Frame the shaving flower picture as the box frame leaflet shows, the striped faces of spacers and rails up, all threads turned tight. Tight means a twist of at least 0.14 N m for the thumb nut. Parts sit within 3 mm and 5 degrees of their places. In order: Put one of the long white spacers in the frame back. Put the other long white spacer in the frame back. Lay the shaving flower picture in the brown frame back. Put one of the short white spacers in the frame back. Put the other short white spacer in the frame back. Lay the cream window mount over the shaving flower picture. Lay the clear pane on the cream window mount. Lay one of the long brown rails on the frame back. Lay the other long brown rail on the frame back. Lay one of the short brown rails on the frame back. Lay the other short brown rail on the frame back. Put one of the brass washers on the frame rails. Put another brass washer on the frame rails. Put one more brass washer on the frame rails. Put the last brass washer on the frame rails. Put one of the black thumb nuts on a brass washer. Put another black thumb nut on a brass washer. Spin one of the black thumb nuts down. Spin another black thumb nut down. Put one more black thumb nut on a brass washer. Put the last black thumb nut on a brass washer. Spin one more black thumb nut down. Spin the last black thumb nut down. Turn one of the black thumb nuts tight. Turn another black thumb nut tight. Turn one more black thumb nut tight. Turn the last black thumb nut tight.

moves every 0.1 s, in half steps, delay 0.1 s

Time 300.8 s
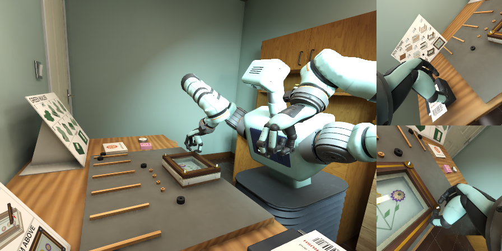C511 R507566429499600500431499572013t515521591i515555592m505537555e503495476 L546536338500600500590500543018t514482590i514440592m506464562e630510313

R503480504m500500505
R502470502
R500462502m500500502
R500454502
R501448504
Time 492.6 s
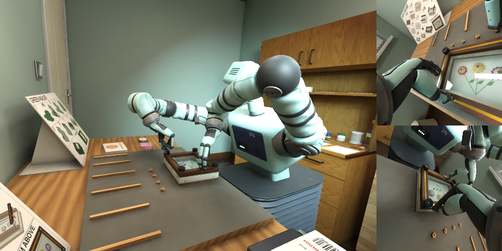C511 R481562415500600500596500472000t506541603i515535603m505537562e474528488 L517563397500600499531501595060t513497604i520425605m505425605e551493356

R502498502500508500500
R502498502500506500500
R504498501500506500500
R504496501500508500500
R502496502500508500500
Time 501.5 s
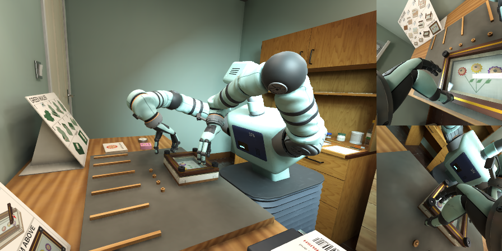C511 R481560416500600500583500556047t513505605i520564605m505565605e484514469 L517560397500600500538500592060t512497604i520424605m505425605e553491356

R505494507500436500500t500511500m500497500
R505492507500436500500t500503500
R503492508500436502500t500507499i500495499m500494499
R503492508500436502500t501513498i499492499m500492498
R505492507500436500500t500504500i500501500m500501500
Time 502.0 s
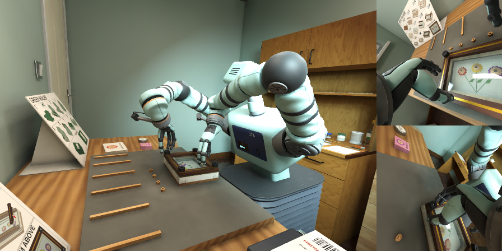C511 R481559417500600500541500591034t513514604i520560605m505560605e491505464 L517560397500600500538500592060t512497604i520424605m505425605e553492356

R505492507500436500500t500504500i500501500m500501500
R503494508500438500500t499496501i501505501m500505501
R503494508500438500500m500502501
R503492506500438500500
R503492506500442500500t500499500
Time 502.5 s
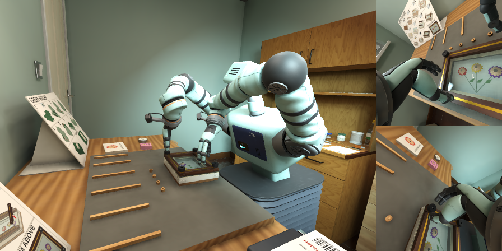C511 R482558419500600500481500598032t513517604i520562606m505562605e496497465 L517560397500600500538500592060t512497604i520424605m505425605e553492356

R503492508500448500500
R501494506500458500500
R501496504500470500500
R502496502
R502496502500496500500
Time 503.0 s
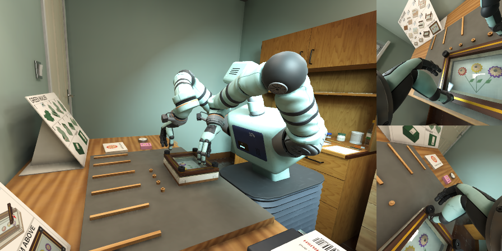C511 R482557420500600501444499583033t513517604i520562606m505562605e497492470 L517560397500600500538500592060t512497604i520424605m505425605e553492356

hold
hold
R501506504498502500500e487516498 L501508504500502502500
R501518504498504500500 L501520504
R500524502 L500520502
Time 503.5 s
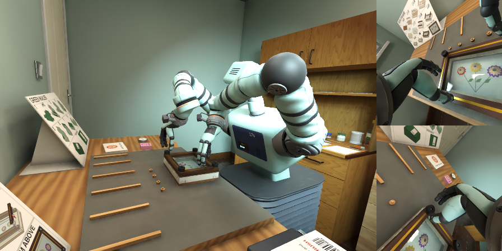C511 R482559420500600500445500583033t513517604i520562606m505562605e495494470 L517562398499600500539500592060t512497604i520424605m505425605e552493356

R500520500 L500512502
R502510502 L502508502
L502512502m501500501
Lt500501500
L502512500500500498500i500500501
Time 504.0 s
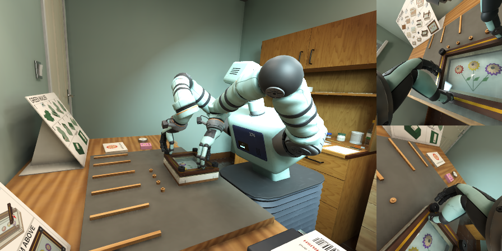C511 R482562420500600500445500583033t513517604i520562606m505562605e494495470 L516564398499600500539500592060t513496604i520424605m505424604e551494355

Lm500501502
hold
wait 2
Lt500502501
R498496500
hold
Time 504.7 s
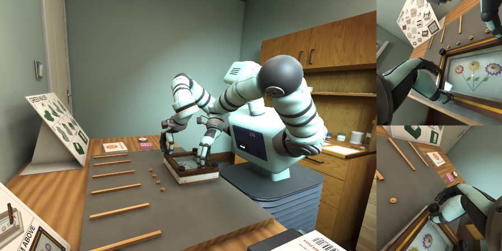C511 R482562420500600500445500583033t513517604i520562606m505562605e494496470 L516564398499600500539501592059t513496604i520425606m505424605e551494356

hold
R500498500 Lm501500502
Li501499499
R500498500500480500500 Lt500503499
R502498500500446500500
R502496500500442500500t500505500i500494500m500495500 Lm500500502
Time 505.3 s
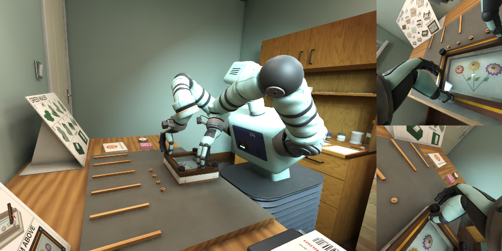C511 R482563420500600500440500580033t513517604i520562606m505562605e493495470 L516563398499600500539500592059t513496605i520425605m506425605e551494356

R500496502500472500500 Li499500501
Ri500494500m500495500
Rt500504500i500494500m500495500
R500498500500500500500t500504500i500494500m500495500
Ri500494500m500495500
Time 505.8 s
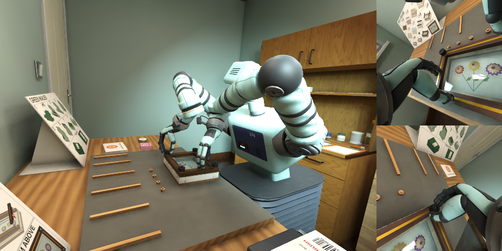C511 R482562420500600500421500562020t513522604i520554606m505556606e493494474 L516563398499600499539501592061t513498604i520424606m505424605e551494356

Rt500504500i500493500m500494500
Rt500502499i499497499m500498499
Rt500509498i498494498m500496498
Rt501515495i498492496m500493496
R502498500500526500500t501518494i498491496 Lt500501500
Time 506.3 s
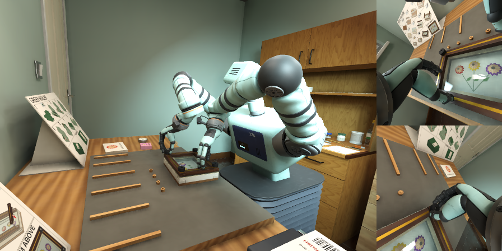C511 R482562420500600500421500562016t513524604i520551606m505552605e493494474 L516563398499600499539501592061t513498604i520424606m505424605e551494356

R502498500500572498500t502518494i498490496m499491496
R500498500500604498500
R502498500500614500500i498490497 Lm500500501
R504498501500588500500t508517495
R506496501500542500500i498493498m500488495 Lt500499500m500499501
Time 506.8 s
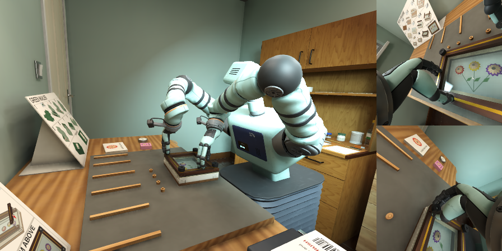C511 R481563420500600500487500599013t509526603i521549605m505554606e494498466 L516564398499600499539501592061t512498604i520424606m505425605e551493356

hold
Rt509516495i498491497 Lm501499502
Li501501500
R502498500 Lt501499501i501501499
hold
Rt510516495
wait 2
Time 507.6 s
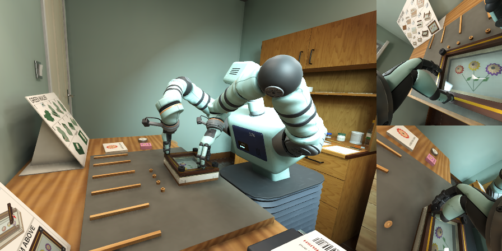C511 R482562420500600500497500600014t510526604i521550606m506554606e493500465 L517563398499600499539501592060t513497605i520425605m505424605e551494356

R502498500
hold
Rt502515495m499488495 Lt501500500
Rt501510497i498494498m499491497
Rt500503499i499498499m500497499
R504498499t500499500i500501500m500501500
Rt501499500i500501500m500501500 Lt501500499
Rt501498500i500502500m500502500
Rt500498500i500502500m500502500
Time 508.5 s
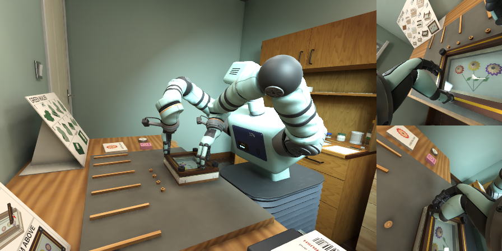C511 R482562420500600500497500600016t515525604i522551606m506556606e493500465 L517563398499600499539501592060t513497605i521425605m505424605e551494356

Rt499494500i500508499m500506499 Lt501499500
Rt498492500i500512499m500506499
Rt498494500i498512499
Ri498505500
Rt498499500
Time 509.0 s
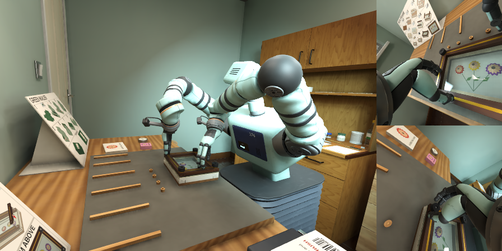C511 R482562420500600500497500600032t514518604i521562605m506562605e493500465 L517564398499600499539501592061t513498604i521425605m506424605e551494356

Ri500498500
Lt500498501
Ri500499500
R500500502 Lm500500501
hold
hold
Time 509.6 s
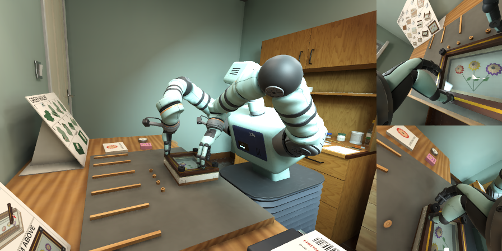C511 R482563420500600499497501600033t513517604i520562605m506563605e493500465 L517563398499600499539501592061t513497605i521425605m506424605e551494356

hold
Rt500504500i500496500m500495500 Lm500500502
hold
Rt500504500i500496500
Rt500504500i500496500m500495500
Ri500496500m500495500
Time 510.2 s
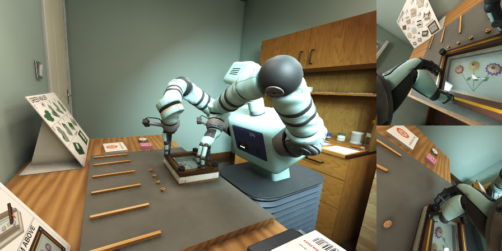C511 R482563420500600499497501600025t513521604i520558605m506558605e493500465 L517563398499600499539501592060t513497605i521425605m505424605e551494356

Rt500503500i500496500m500495500
R502498500t500504500i500496500m500495500
Ri500496500m499500500
Rt500499500i500498500
R500498500500508500500t500507498i499497499m499495498 Lm500501502
R500500500500550500500t501515495i499494498m500490496
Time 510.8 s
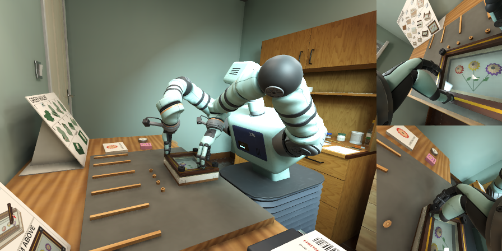C511 R482562420500600499498501600019t513523605i520554605m505555606e493500465 L517563398499600499539501592060t513497605i521425605m505424605e551494356

R500500500500592500500t501513496i499495498m500492497
R500498500500610498500t502513496i499494498
R500498500500606498500t504514496m499492497
R500498502502566500500t506516495i498493498m499490496
R500498502t508517494i498491497m499490496
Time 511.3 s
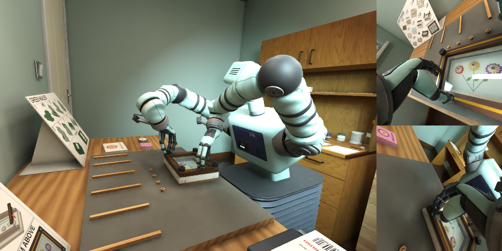C511 R482563420500600500572500569014t508526603i520553605m505553605e484511471 L516563398499600499539501592060t512497605i521425605m505424605e551494356

R500498500500504500500t510519493i498490497m500489495 Lt501498500
Lm500500501
Rm500491496
R500498502500500500500i498489496
Lt500497500
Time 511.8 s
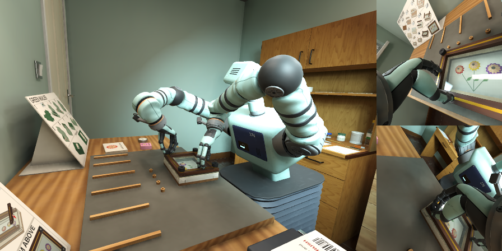C511 R482562420500600500576500566013t510526604i520553605m505552605e484511471 L517563398499600499539501592061t513497604i521425605m506424605e551494356

hold
Lm499500502
R500498500500500500500t508519493
hold
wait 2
R500498502
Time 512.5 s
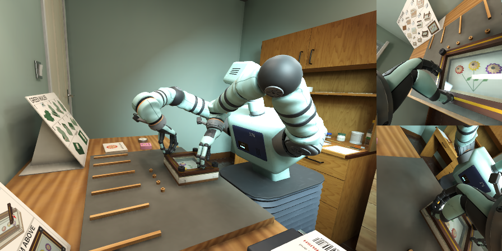C511 R482562420501600500576499565013t511526604i520553605m505551605e484511471 L516564398499600499539501592061t513497604i521425605m505424605e551494356

Rt504509497i499495498m500496498
Rt500499500i500501500m500501500
R498498502498498502500 Lm499501501
Rt500499500i500502500m500502500
R500498500500500500500t501498500i500502500m500502500
Rt501497500i500503500m500503500
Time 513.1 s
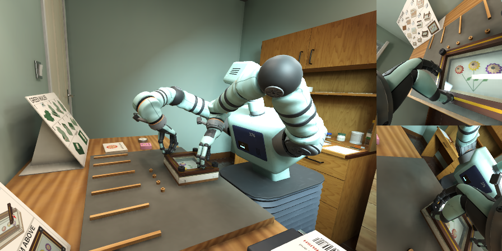C511 R482562420500600500575500566019t510524604i520556605m505555605e484511471 L516564398499600499539501592061t513497604i521425605m505424605e551494356

Rt501492500i500507500m500508499 Lm500501502
R502500502t501494500i500506500m500509499
Rm500506500 Lt501496501
Rt501498501m500502501
hold
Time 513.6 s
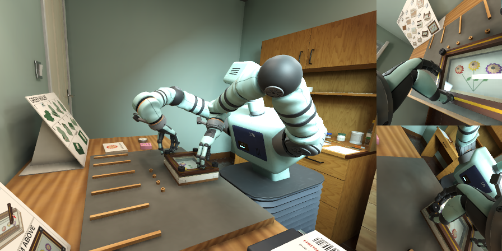C511 R482563420500600500575500566033t512517604i520562605m505563605e484511471 L516563398499600499539501592060t513497605i521425605m505424605e551494356

Rm500499500
hold
R502498500
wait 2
Rt501506500i500495500m500495500
Lt500497500m500502502
Rt500506500
Rt500505500i499495500m500495500
Rt500505500i500495500m500495500
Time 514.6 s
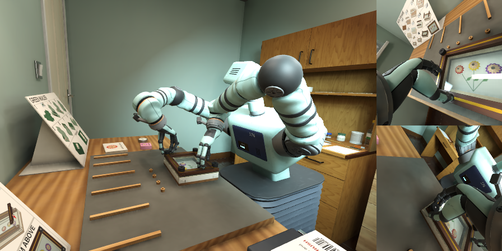C511 R482562420500600500575500566024t513522605i520558605m505558605e484511471 L516563398499600499539501592060t513497605i521425605m505424605e551494356

Rt500505500i500495500
Rt500500499i500495500m500495500 Lt501497500
Rt500505499i499498500m500499500
Rt501512496i499496498m500496498
R502500500500508500500t502519494i499493497m500494497 Lm499502501
R502500500500544500500t502520493i499492497m500493496
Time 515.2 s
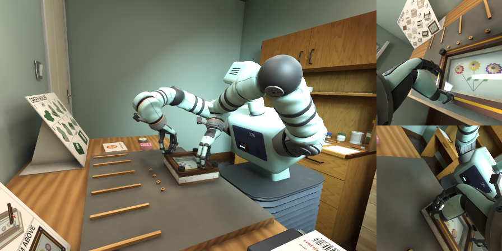C511 R482562420500600500575500566017t513524605i520554606m505553605e484511471 L516563398499600499539501592060t513497604i521425605m506424605e551494356

R502498500500584500500m500493497
R500498502500602498500t502518494
R502498502500600498500 Lt501496500
R502496500500562498500t507517495i498492498
R502496500500522498500
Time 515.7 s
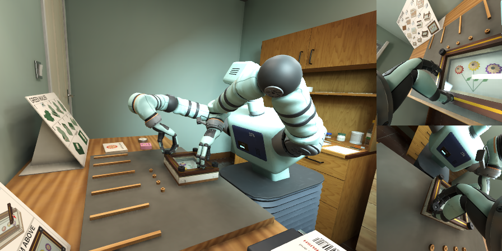C511 R482563420499600500600501501013t507527604i521553605m505552605e476522487 L516564398499600499539501592061t512497604i521425605m505424605e551494356

Rt511516494
Lm500502502
Rt509513496i498494498m499495498
Rt503504499i499498499m500498499
R502498502t499500500i500501500m500501500
Rt500499500i500501500m500502500 Lt502496501m500502502
Rt501499500i500502500m500502500
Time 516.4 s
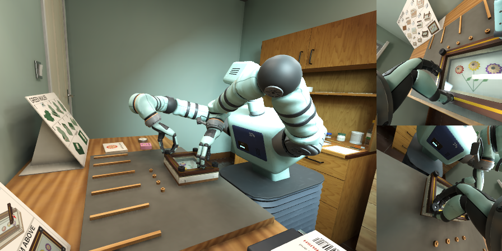C511 R482563420500600499600500491014t506526604i521553605m505552605e475524489 L516564398499600499539501592061t512497604i521425605m505424605e551493356

Rt501498500i500503500m500503500
Rt502494500i500506500m500506500
Rt505490500i500507500m500507500 Lt501496500
Rt506492500 Lm500502501
Rt505496501i499503500m500503501
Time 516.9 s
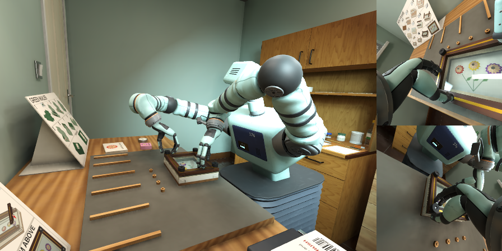C511 R482563420500600499600500491031t510517604i521561605m505560605e475524489 L516563398499600499539501592060t513497604i521425605m505424605e551494356

hold
R502498498500492500500
R502498498500452502500
R500500500500408502500
R502498498502388502500
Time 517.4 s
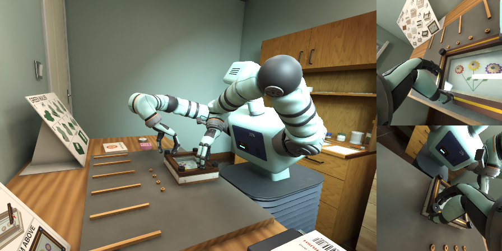C511 R482563420500600499596500527033t512516605i520562605m505562606e478519481 L516564398500600499539501592060t513497604i521425605m505424605e551494356

R504498497502386502500
R504496499500386500500
R502496500500386500500
R500498500500384502500
R500498500500392502500t500505500i500498500m500497500 Lt501496501
